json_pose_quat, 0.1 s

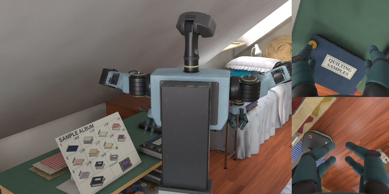R 469 -212 142, 0 0 -100, 42 -91 0, 20, tips 19 -18 131, 19 18 131, -19 18 131, -19 -18 131. L 419 277 113, 0 22 -98, 100 5 1, 112, tips 19 66 131, 19 -66 131, -19 -66 131, -19 66 131. Base. Camera -1304 -157 850, 93 24 -29, 25 -97 -3
{"right": {"position": [0.469, -0.212, 0.142], "rotation": [0.000, -0.977, -0.215, -0.001], "gripper": 0.020, "thumb": [0.019, -0.018, 0.131], "index": [0.019, 0.018, 0.131], "middle": [-0.019, 0.018, 0.131], "ring": [-0.019, -0.018, 0.131]}, "left": {"position": [0.419, 0.277, 0.113], "rotation": [0.076, -0.686, -0.719, -0.080], "gripper": 0.112, "thumb": [0.019, 0.066, 0.131], "index": [0.019, -0.066, 0.131], "middle": [-0.019, -0.066, 0.131], "ring": [-0.019, 0.066, 0.131]}, "base": [0.000, 0.000, 0.000]}

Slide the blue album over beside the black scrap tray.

{"right": {"thumb": [0.019, -0.018, 0.130]}, "left": {"position": [0.389, 0.257, 0.124], "rotation": [0.053, -0.516, -0.854, -0.036], "thumb": [0.019, 0.065, 0.131]}}
